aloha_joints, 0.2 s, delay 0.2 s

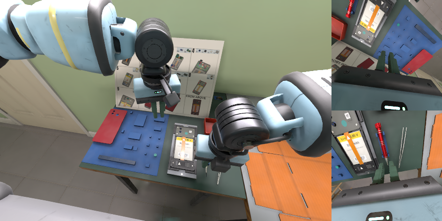R joints 140 29 -112 128 -87 71 97, 375 -95 48, 0 0 -100, -1 -100 0, 15. L joints 142 25 -101 105 105 -83 97, 476 73 134, 0 0 -100, -33 94 0, 10. Torso joints 308. Base. Head 9 49. Camera 222 12 443, 65 10 -75, 15 -99 0
[2.477, 0.433, -1.766, 1.829, 1.838, -1.447, 1.686, 0.09, 2.448, 0.500, -1.947, 2.240, -1.512, 1.232, 1.697, 0.14, 0.308, 0.000, 0.000, 0.000, 0.152, 0.849]

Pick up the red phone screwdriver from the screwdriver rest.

[2.477, 0.433, -1.765, 1.829, 1.837, -1.447, 1.684, 0.09, 2.408, 0.492, -1.974, 2.234, -1.568, 1.213, 1.712, 0.14, 0.308, 0.000, 0.000, 0.000, 0.153, 0.848]
